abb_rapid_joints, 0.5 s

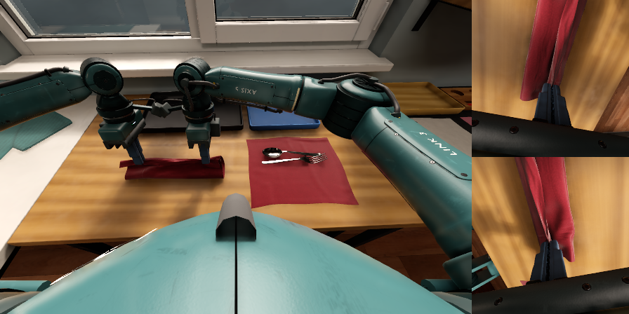R joints 82 -1 -85 76 -87 96 -14, 400 83 55, -21 0 -98, 98 3 -21, 2. L joints 81 57 -83 107 95 -99 -37, 396 262 57, -22 0 -98, -97 -3 22, 2. Torso joints 311. Base. Head 0 52. Camera 105 0 432, 62 0 -78, 0 -100 0
T_ROB_R: MoveAbsJ [82.4,-1.0,-85.3,76.4,-86.6,95.8,-13.8], vmax, fine, tool0;
T_ROB_R: g_MoveTo 1.7;
T_ROB_L: MoveAbsJ [81.1,57.2,-83.5,107.4,94.9,-98.7,-37.4], vmax, fine, tool0;
T_ROB_L: g_MoveTo 1.7;
Set_torso [310.6];
Set_base [0.0,0.0,0.0];
Set_head [0.0,51.5];

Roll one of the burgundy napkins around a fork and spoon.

T_ROB_R: MoveAbsJ [81.7,-3.3,-85.2,66.6,-85.2,96.9,-21.0], vmax, fine, tool0;
T_ROB_R: g_MoveTo 0.0;
T_ROB_L: MoveAbsJ [80.9,52.5,-84.4,98.4,95.8,-100.2,-41.5], vmax, fine, tool0;
T_ROB_L: g_MoveTo 0.0;
Set_torso [311.5];
Set_base [-0.1,0.0,0.0];
